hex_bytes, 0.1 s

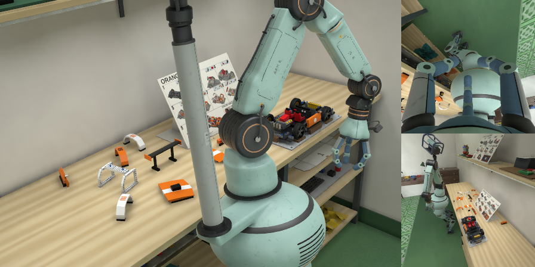R 422 792 1311, -16 97 -16, -16 -19 -97, 42, tips 0 -29 147, 25 15 147, -25 14 146. Base. Camera 928, -2 45 89, 100 5 0

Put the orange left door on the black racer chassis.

77F7397FA80E7F8660B47800800800800800800800800800800800800
